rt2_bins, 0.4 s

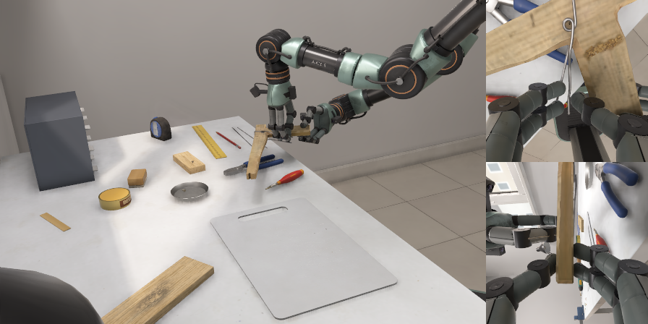R 545 59 843, 21 98 1, -1 1 -100, 9, tips 0 -14 145, 12 12 146, -12 11 146. L 575 125 851, -6 -10 -99, -14 -98 11, 5, tips 0 12 145, 12 -10 146, -12 -10 146. Camera 149 1296 1302, 39 -83 -39, -91 -41 -6

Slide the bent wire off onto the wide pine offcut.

0 128 128 128 128 128 128 255 128 128 128 128 128 128 128 128 128 128 128 129 128 128 128 254 128 124 127 128 129 127 128 130 127
